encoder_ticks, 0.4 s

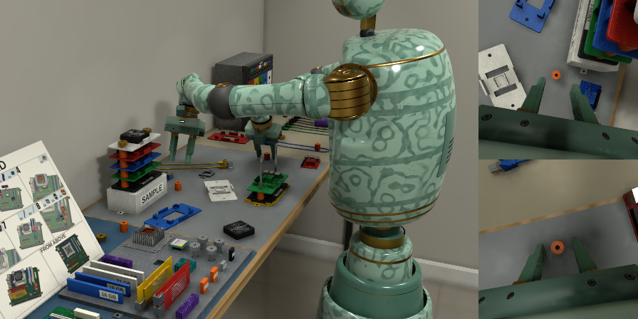R joints 71 39 -84 108 108 -135 29, 435 -238 22, -1 -38 -93, -100 1 1, 43. L joints 89 0 -88 52 112 -129 6, 587 89 92, 0 39 -92, 100 -1 0, 41. Torso joints 291. Base. Camera -209 1570 698, 36 -87 -34, -92 -38 1
2855,2495,1094,3281,3282,507,2379,43,3059,2052,1048,2634,3326,581,2119,41,291,0,0,2048

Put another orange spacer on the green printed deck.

2856,2495,1093,3282,3284,507,2381,14,3058,2053,1048,2637,3321,584,2119,41,291,0,0,2048
